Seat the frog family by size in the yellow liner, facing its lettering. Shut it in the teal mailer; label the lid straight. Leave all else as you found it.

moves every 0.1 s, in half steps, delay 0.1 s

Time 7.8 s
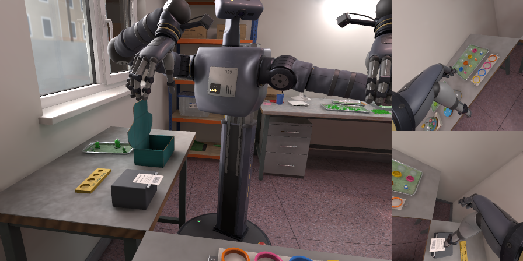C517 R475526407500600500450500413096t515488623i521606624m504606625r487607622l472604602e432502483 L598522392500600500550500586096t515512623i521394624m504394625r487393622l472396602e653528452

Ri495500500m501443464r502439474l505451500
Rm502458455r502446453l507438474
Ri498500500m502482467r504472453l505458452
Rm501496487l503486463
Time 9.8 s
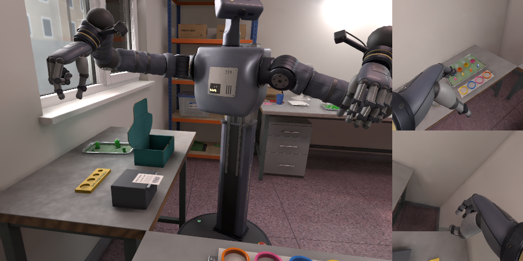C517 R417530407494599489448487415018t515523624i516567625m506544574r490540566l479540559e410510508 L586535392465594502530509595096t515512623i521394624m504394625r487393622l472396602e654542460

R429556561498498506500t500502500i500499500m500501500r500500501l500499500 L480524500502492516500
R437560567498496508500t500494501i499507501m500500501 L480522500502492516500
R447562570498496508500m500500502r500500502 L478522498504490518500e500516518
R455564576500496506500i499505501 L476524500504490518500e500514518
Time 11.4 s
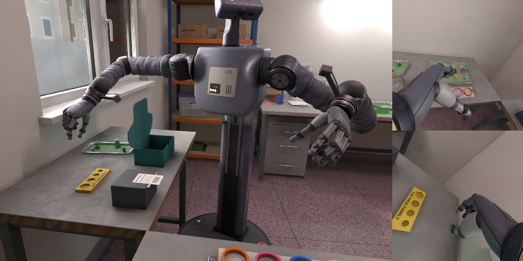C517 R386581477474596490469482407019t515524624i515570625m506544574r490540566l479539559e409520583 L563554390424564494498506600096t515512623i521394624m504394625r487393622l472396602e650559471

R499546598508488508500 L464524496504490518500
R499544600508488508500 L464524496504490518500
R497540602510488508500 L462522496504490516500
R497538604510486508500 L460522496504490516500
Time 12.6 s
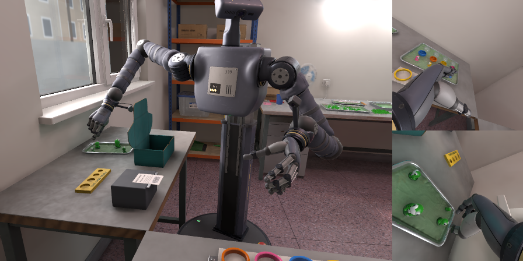C517 R381600536458591500499499400019t515524624i515570625m506544574r490540566l479539559e429498606 L535567387408533480476493597096t515512623i521394624m504394625r487393622l472396602e623587473

L470514498502492514500
L486506500
hold
hold
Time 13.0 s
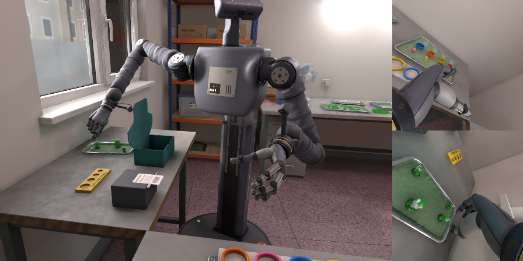C517 R380601538458591500500500400019t515524624i515570625m506544574r490540566l479539559e429498605 L529570386406525475472489595096t515512623i521394624m504394625r487393622l472396602e613593477

R502500500
hold
hold
R500522502500500502500
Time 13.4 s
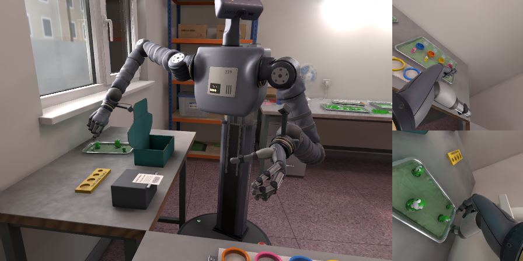C517 R380601538458591500500500400019t515524624i515570625m506544574r490540566l479539559e429498605 L529570386406525475472489595096t515512623i521394624m504394625r487393622l472396602e613593477

R502542502
R502542498
R502530498t500503500i500497500
R502516500t500504499i500495499r500500499
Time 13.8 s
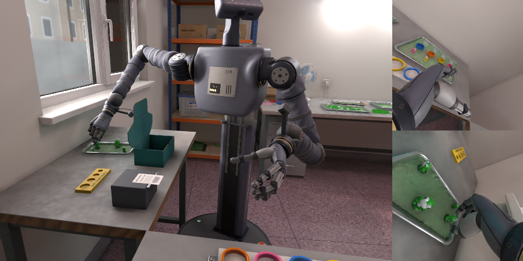C517 R380609538458591500500500400019t515524624i515570625m506544574r490540566l479539559e429505607 L529570386407525475472489595096t515512623i521394624m504394625r487393622l472396602e613593477

R502506500t500502500i500498500r500501500
Rt500503500i500496499
Rt500500501i500501501
Rt500502500i500496500r500500499
Ri500498500r500499500
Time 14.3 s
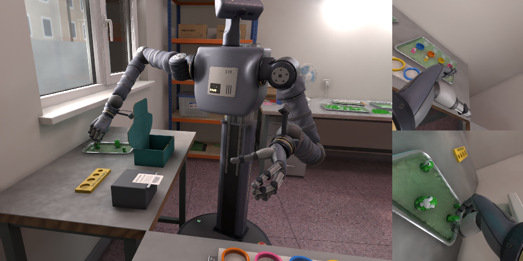C517 R380610538457590500500500400013t515527624i515566625m506544574r490541566l479539559e428508607 L529570386407525475472489595096t515512623i521394624m504394625r487393622l472396602e613593477

Rt499504500i500494500
hold
Rt500503500i501495500
Ri501496499
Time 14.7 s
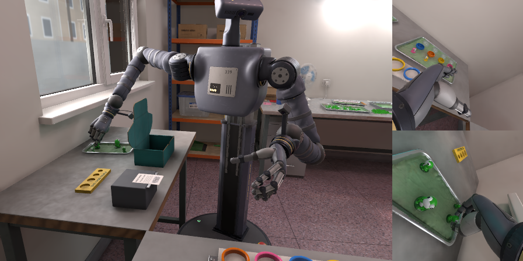C517 R380610538457590500500500400009t515530624i515562626m506544574r490540566l479539559e428508607 L529570386407525475472489595096t515512623i521394624m504394625r487393622l472396602e613593477

Rt501508498i501492497m500500498r500501498l500501499
Rt502513496i502487495m500500497r500500497l501500497
R500498500500502500500t502514495m500500497r500500497l501501497
R500484500500512500500t502515496i502487496m500500497r500500497
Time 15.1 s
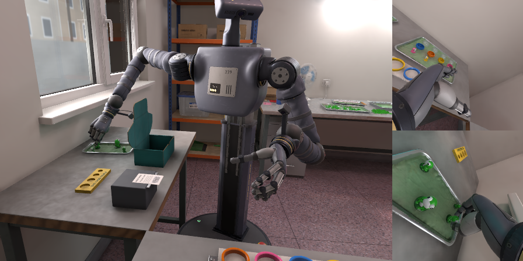C517 R380610538457591500500500400007t515530624i516560625m506544572r490540564l479539558e428508607 L529570386407525475472489595096t515512623i521394624m504394625r487393622l472396602e613593477

R502472498498522498500m500500497r500500497l501501498
R502470496496530498500t501514496m500500497r500500497l500500498
R500476496496536496500i502486495m500500497r500500497l500500498
R500482494496538494500e524536522
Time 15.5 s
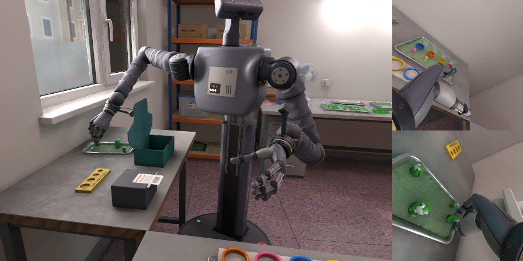C517 R381605538459591505485499401006t515531624i516560625m506544569r490540561l479540555e432508611 L529570386406525475472489595096t515512623i521394624m504394625r487393622l472396602e613593477

R500486492494538494500m500500497r500501497l500501498e520540518
R500488490494538494500e512542510
R500490490496538494500m500500497l500501498e502534504
R500492486498538494500m500501498r499501499
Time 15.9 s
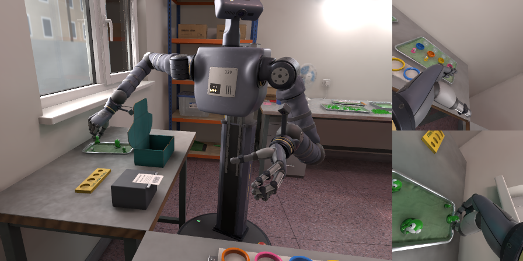C517 R381602536465593512458496409006t515531624i516560625m507544565r490541558l479541552e436516614 L529570386406525475472489595096t515512623i521394624m504394625r487393622l472396602e613593477

R500494484496538494500
R500496482496538492500
R500494480498538492500t502514496m500500499r500501499l500501500
R502496476498538492500
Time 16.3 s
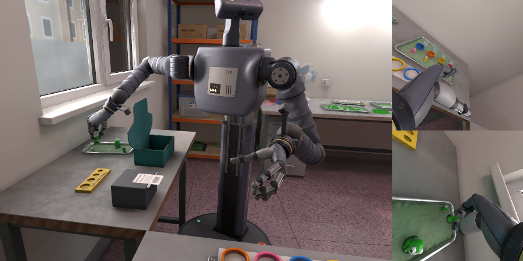C517 R381601533475595518434496425007t515531624i516560625m507545563r490542557l478541551e433521612 L529570386407525475472489595096t515512623i521394624m504394625r487393622l472396602e613593477

R502498472498536492500e462516466
R502498468498536490500
R500496466498538490500
R502498462500538490500
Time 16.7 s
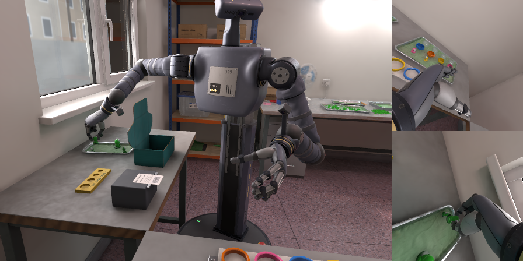C517 R382600528486597522416500446007t515531624i516560625m507545563r490542556l478542551e425524605 L529570386407525475472489595096t515512623i521394624m504394625r487393622l472396602e613593477

R504498456500538490500
R508500448502538490500
R507500440502538490500
R509500432504536492500
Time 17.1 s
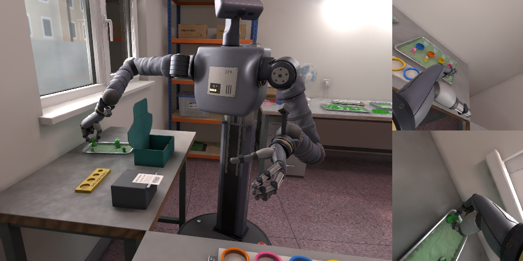C517 R383600519500597523404507472007t515531624i516560625m507545563r490542556l478542551e413522590 L529570386407525475472489595096t515512623i521394624m504394625r487393622l472396602e613593477

R511498424504536492500
R517500414506538492500e459490374
R519500406508538494500 Le502500500
R523500400510538496500e481496356
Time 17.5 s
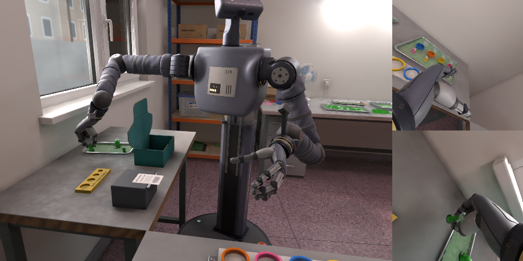C517 R386600502513596524401513500007t515531624i516560625m507545563r490542556l478542551e402518565 L529570386407525475472489595096t515512623i521394624m504394625r487393622l472396602e613594477

R525498396510538498500
R531502398512536500500
R533500400514534502500e523504356
R535502408516534504500
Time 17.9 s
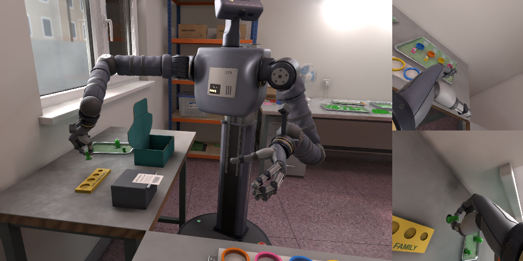C517 R392600481522594527405514529007t515531624i516560625m507545563r490542556l478542551e401518534 L529570386407525475471489595096t515512623i521394624m504394625r487393622l472396602e613594477

R533502414514536504500
R531508426512536504500
R527512438512534506500 L500500502
R524514452510532506500
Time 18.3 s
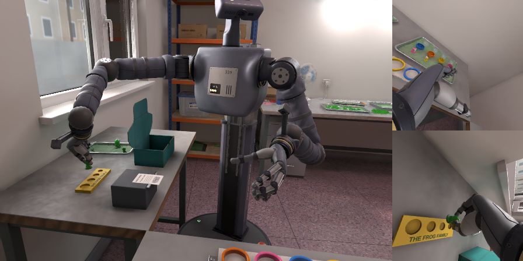C517 R400601462527591531416507554007t515531624i516560625m507545563r490542556l478542551e409522508 L529570386407525475471489595096t515512623i521394624m504394625r487393622l472396602e613593477

R518516466506528504500
R510516482504520504500
R504514494502512502500
R502508498
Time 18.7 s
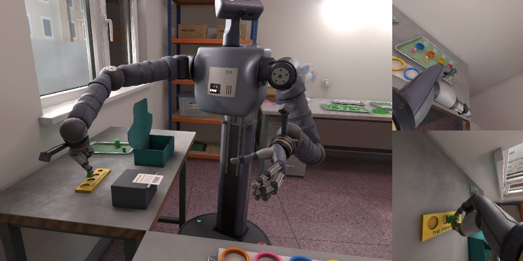C517 R404604454530590530429500570007t515531624i516560625m507545563r490542556l478542551e418528495 L529570386407525475472489595096t515512623i521394624m504394625r487393622l472396602e613593477

R500504500500502500500
hold
hold
hold
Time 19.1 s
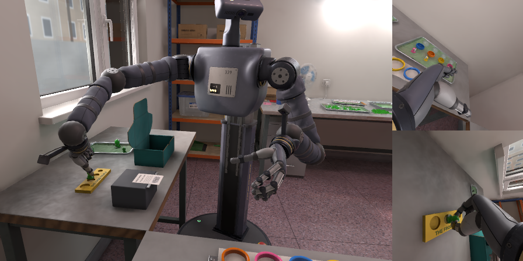C517 R404606454531590530431500572007t515531624i516560625m507545563r490542556l478542551e419530494 L529570386407525475472489595096t515512623i521394624m504394625r487393622l472396602e613593477

R502502502490506510500
R504504504484512516500
R504506504486510514500
R504508502492504508500
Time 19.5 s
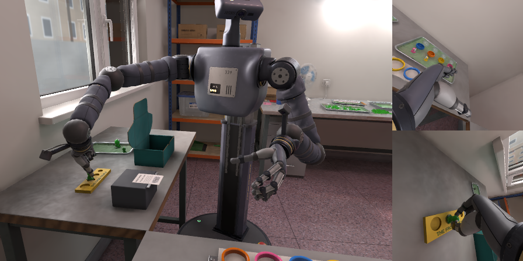C517 R405606454525594522435500576007t515531624i516560625m507545563r490542556l478542551e417528497 L529570386406525475472489595096t515512623i521394624m504394625r487393622l472396602e613593477

R504506502
R504504504
R500506502506500496500
R496508498510500490500
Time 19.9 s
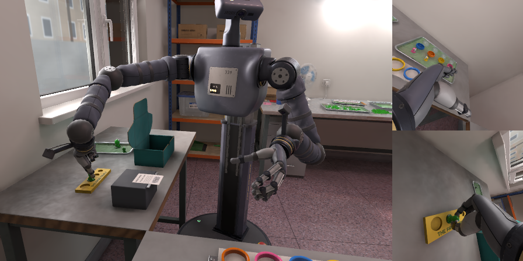C517 R405608455523595520435500576007t515531624i516560625m507545563r490542556l478542551e415528499 L529570386407525475472489595096t515512623i521394624m504394625r487393622l472396602e613593477

R494510494512500486500
R494510494512500486500
hold
R500502498502500498500
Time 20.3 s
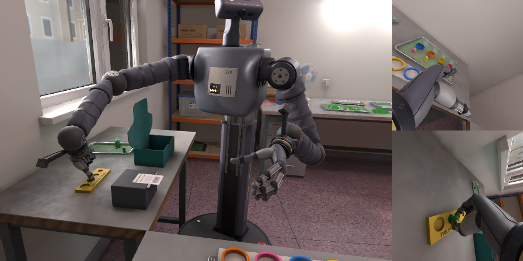C517 R404609454532591527435500576007t515531624i516560625m507545563r490542556l478542551e420532494 L529570386407525475472489595096t515512623i521394624m504394625r487393622l472396602e613593477

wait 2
Rt502511497i502490497r500501500
Rt501504499i501497499r500501500
Rt500499500i500501500r500499500
Rt500498500i499502500r500499500
Rt500497500i499502500
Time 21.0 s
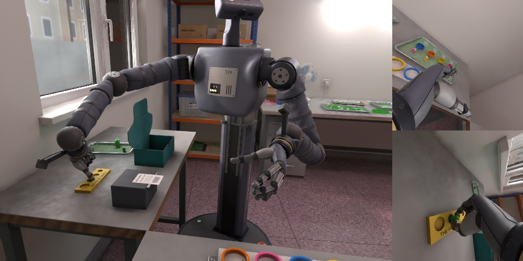C517 R405609454532591528435500576009t515530624i516562626m507545563r490542556l478542551e421533493 L529570386406525475472489595096t515512623i521394624m504394625r487393622l472396602e613593477

Rt500496500i500503500
Rt500496500i500505500m500499505r500499502l501498502
Rm500499504r500499506l500499503
Rt500499500m500499508r500499506l500499504
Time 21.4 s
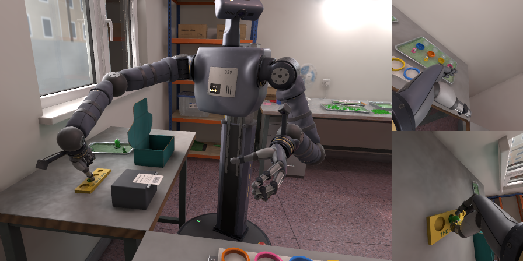C517 R405610454532590528435500576015t515526624i515566626m507544565r490541558l478541552e421533493 L529570386407525475472489595096t515512623i521394624m504394625r487393622l472396602e613593477

Rr500500503l500499503
R498496502498500500500m500501504r500500502l500500502
R488474510492498502500m499500502r500500502l501498503
R474454520486496506500m499500502l501499503
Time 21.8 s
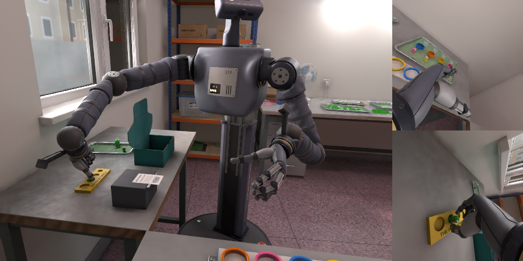C517 R404609454532591527435501576016t515525624i515568626m507544571r490541563l478540556e421532493 L529570386407525475472489595096t515512623i521394624m504394625r487393622l472396602e613593477

R458452540478494508500r500500502
R451462562472492510500i500499500m500500502r500500502l500500502
R449476580470494510500t500504500i500494499m500500501r500500501l500500501
R453488590474494508500t500502500i500498500m500500501r500500501
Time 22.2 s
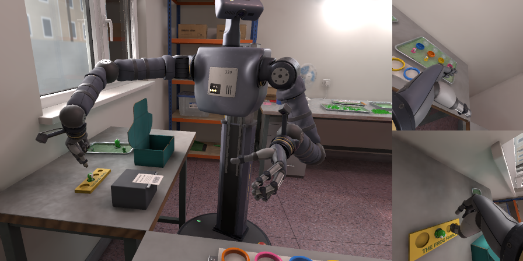C517 R395600464525596512431509572016t515525624i515568626m506543574r490541566l479539559e408522511 L529570386406525475472489595096t515512623i521394624m504394625r487393622l472396602e613593477

R461496596478496508500t500504499i500496499
R469500598482498506500t500499500i499502500
R475502598488498506500
R477504600492498508500
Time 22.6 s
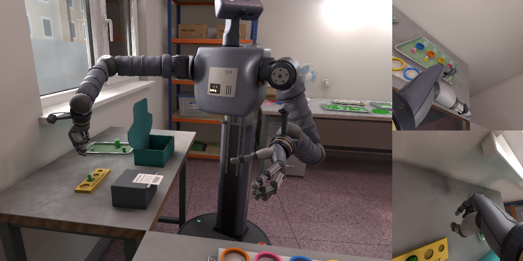C517 R386599484519598497429516568012t515528624i515565625m506543574r490541566l479539559e400519539 L529570386406525475472489595096t515512623i521394624m504394625r487393622l472396602e613593477

R481506600496500508500i500501500
R485506600500502508500
R487504600502502510500
R489504598504504512500
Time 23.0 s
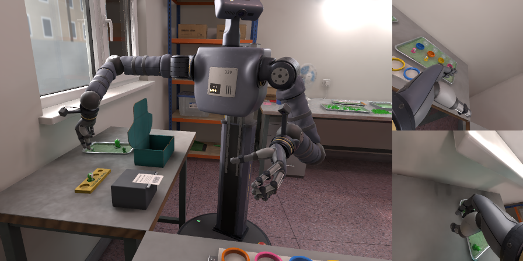C517 R382601505513599494428513568013t515527624i515566625m506543574r490541566l479539560e402519562 L529570386406525475472489595096t515512623i521394624m504394625r487393622l472396602e613593477

R489504588508504512500
R491504572508504514500
R492506548506504512500
R494510526504502508500
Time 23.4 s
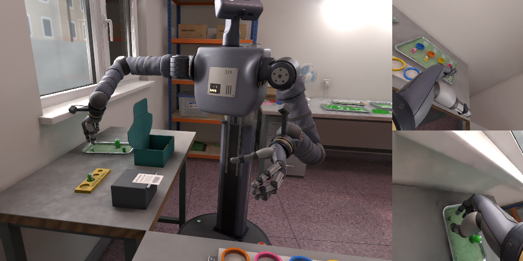C517 R379601523503600498429503570014t515527624i515567625m506543574r490541566l479539560e406520578 L529570386406525475472489595096t515512623i521394624m504394625r487393622l472396602e613593477

R496508510502500504500
hold
R500502502
hold
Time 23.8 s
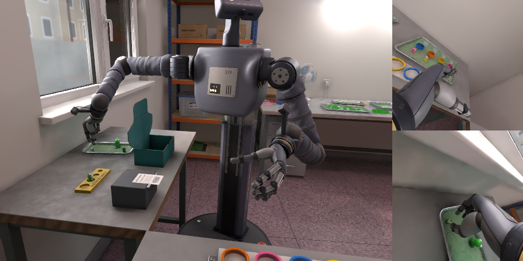C517 R379603525501600499429501571014t515527624i515567625m506543574r490541566l479539560e407521580 L529570386407525475472489595096t515512623i521394624m504394625r487393622l472396602e613593477

R500500500
hold
R500504500
R500522500502500502500
R502538500
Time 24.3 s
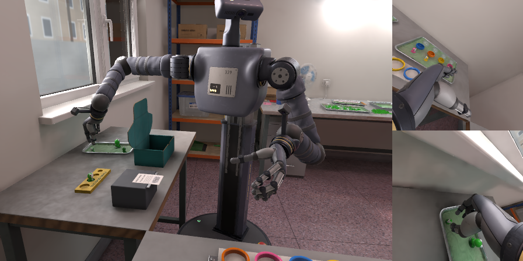C517 R378604525500600500429501571014t515527624i515567625m506543574r490541566l479539560e407521580 L529570386406525475472489595096t515512623i521394624m504394625r487393622l472396602e613593477

R502538498
R500530500t500503500i500498500
R500516500t500504499i500497499m500500499r500500499
R500506500t500502500i500498500m500501500r500499500
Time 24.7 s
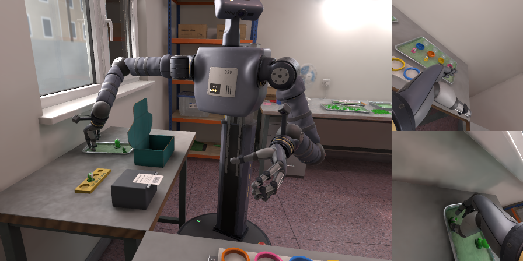C517 R379611525500600500429500571012t515528624i515566625m506543574r490541566l479539560e406522576 L529570386407525475472489595096t515512623i521394624m504394625r487393622l472396602e613593477

Rt500503499i500497499m500500499
R500500500t501508498i501492498m500500497r500500498l500501498
Rt500499500i500500501m500500501r500501500l501500500
Rt500502500i500498500m500500501r500500499l501500499
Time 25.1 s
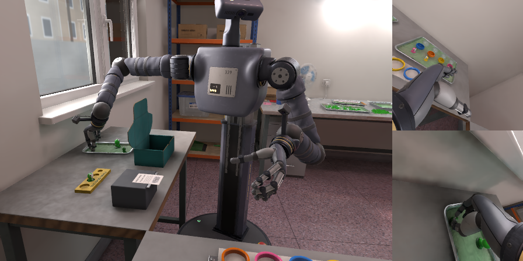C517 R379611525500600500429500571003t515534623i516560624m506543572r490540565l478539558e405522575 L529570386407525475472489595096t515512623i521394624m504394625r487393622l472396602e613593477

Rt501507499i501493498m500500498r500500497l500500498
Rt501512497i502488496r500500497l500500497
Rm500500497r500500497
Ri501490497m500500497r500500497l501501498
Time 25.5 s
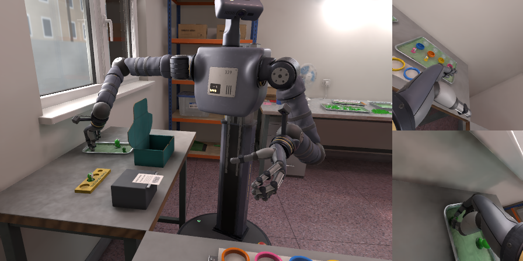C517 R379611525500600500429500571001t515535623i516559624m506544571r490540562l479539556e405522575 L529570386407525475472489595096t515512623i521394624m504394625r487393622l472396602e613593477

R502496498t501510497m500500497l501501498
R512476492500490500500m500500497r500500497l500501498
R522458480500480498500t501511497m500500497l500500498
R524460464502472496500i502490497m500500497r500501497l500500498
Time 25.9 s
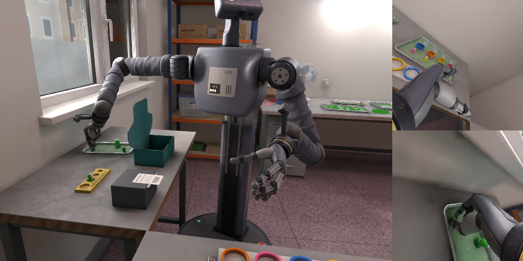C517 R379610524500600500427500569001t515535623i516558624m506544568r490540560l479540554e406522576 L529570386407525475472489595096t515512623i521394624m504394625r487393622l472396602e613593477

R520474448502466494500e492492482
R505488436500462494500i502489496m500501497l500501498e486492470
R493496430500462494500e488492466
R481498430498462496500t501511497i501488496r499501499l500501499e488496464
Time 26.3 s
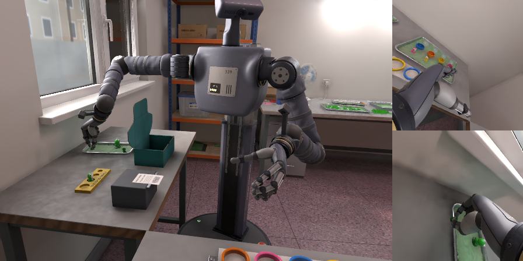C517 R383603514503600501413502549001t515536623i516559625m506544564r490541557l479541552e405520574 L529570386407525475472489595096t515512623i521394624m504394625r487393622l472396602e613593477

R475498430498462496500
R473498432498462498500
R473498432498462498500
R477498434496462500500
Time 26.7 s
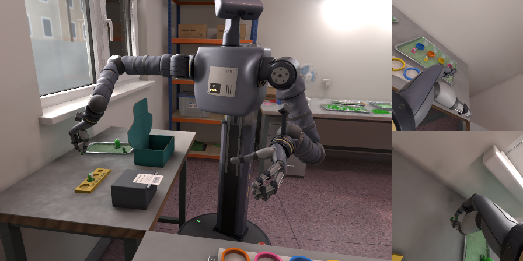C517 R378603498506600502402505519002t515535624i516559625m506545563r490542556l478542551e402519566 L529570386407525475472489595096t515512623i521394624m504394625r487393622l472396602e613593477

R483498440496462500500
R494496446496462500500
R504496448496462502500
R518496452496462502500
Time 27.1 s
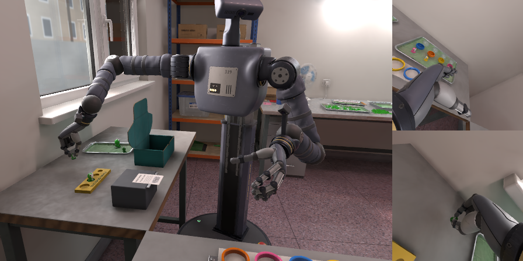C517 R375602485506600502401506491002t515535624i516559625m506545563r490542556l478542551e401519560 L529570386407525475472489595096t515512623i521394624m504394625r487393622l472396602e613593477

R530498458496462502500e498494492
R546498464496462504500e498496496
R560498469496462504500e498498500
R578502477498462504500e500502502
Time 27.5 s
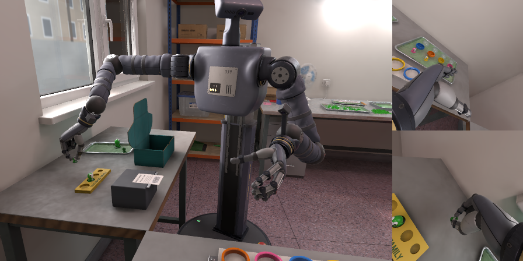C517 R383602476503600501407503463002t515535624i516559625m506545563r490542556l478542551e401518558 L529570386407525475472489595096t515512623i521394624m504394625r487393622l472396602e613593477

R590506483498464504500e500502500
R590512491498468502500
R578516495498474502500
R552518500498482502500
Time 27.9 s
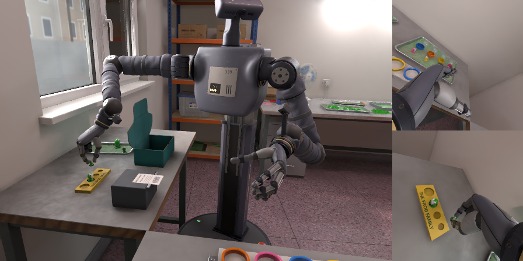C517 R401604473500600500420500441002t515535624i516559625m506545563r490542556l478542551e401519558 L529570386406525475472489595096t515512623i521394624m504394625r487393622l472396602e613593477

R530516500500488500500
R512512500
R504506500
hold
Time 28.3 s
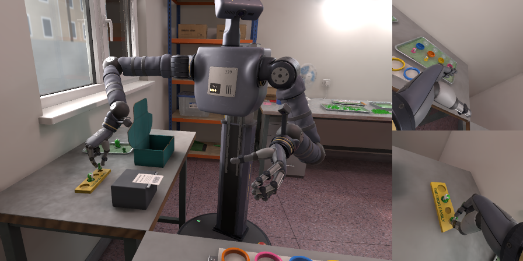C517 R407607472500600500424500435002t515535624i516559625m506545563r490542556l478542551e401521556 L529570386407525475472489595096t515512623i521394624m504394625r487393622l472396602e613593477

hold
hold
R500502500504504506500
R502504500510508510500
R504506498514510512500
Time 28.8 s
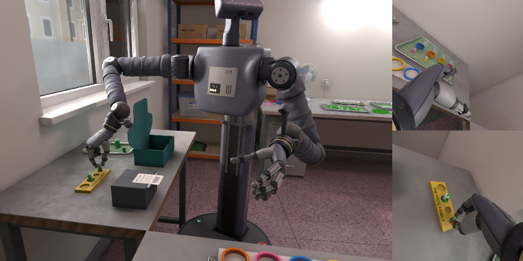C517 R407607473497600502423499436002t515535624i516559625m506545563r490542556l478542551e401521555 L529570386407525475472489595096t515512623i521394624m504394625r487393622l472396602e613593477

R504506496514510514500
R504508498512506510500
R502510498508502506500
R502508498506500504500
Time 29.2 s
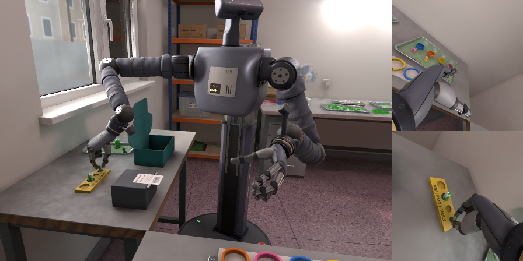C517 R407609472490599512420498441002t515535624i516559625m506545563r490542556l478542551e400522546 L529570386407525475472489595096t515512623i521394624m504394625r487393622l472396602e613593477

R504504496502500500500
R502504500492500494500
R498506504484500490500
R494506508482500486500
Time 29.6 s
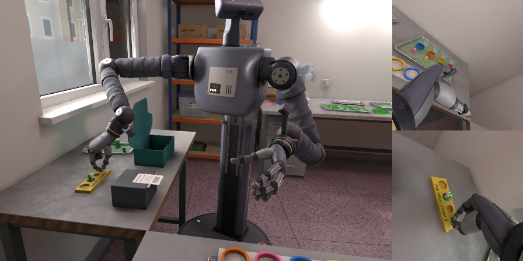C517 R408610472491599509420498441002t515535624i516559625m506545563r490542556l478542551e400522545 L529570386406525475472489595096t515512623i521394624m504394625r487393622l472396602e613593477

R494506508482500486500
R496504506488500492500
hold
hold
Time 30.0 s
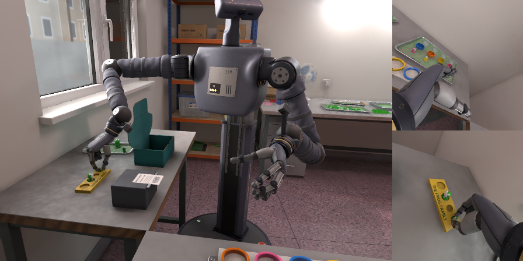C517 R407611473499600499419498441002t515535624i516559625m506545563r490542556l478542551e400523553 L529570386406525475472489595096t515512623i521394624m504394625r487393622l472396602e613593477

hold
Rt501509497i501492497r500501500
Rt500503499i500497499
Rt500499500i500501500r500499500
Rt500498500i500502500r500499500
Rt500497500i500503500
Rt500497500
Rt500497500
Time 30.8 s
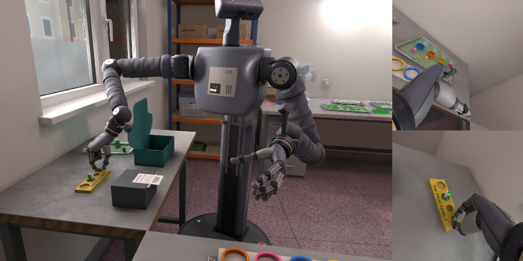C517 R407611473499600499419498441005t515534624i516561625m506545563r490541556l478542551e401523554 L529570386407525475472489595096t515512623i521394624m504394625r487393622l472396602e613593477

hold
R498496498t500497500
R482478494494498498500
R462460492488496494500m500500502r500499502l500499501
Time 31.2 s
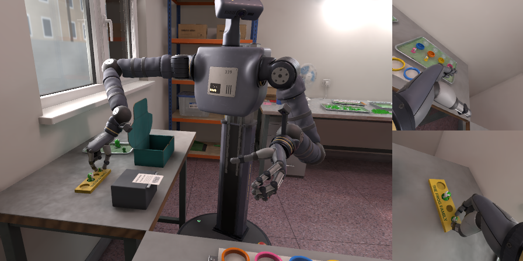C517 R407610473499600499420498440009t515530624i516563625m506545563r490541556l478542551e400523553 L529570386407525475472489595096t515512623i521394624m504394625r487393622l472396602e613593477

R442458503478492490500i499501500m500497504r500499506l501497503
R430468517472490490500t500496501i499505501m500499507l501498505
R436484549470488490500m500500504
R453496576470486492500i500503500m500500503r500500502l500500502
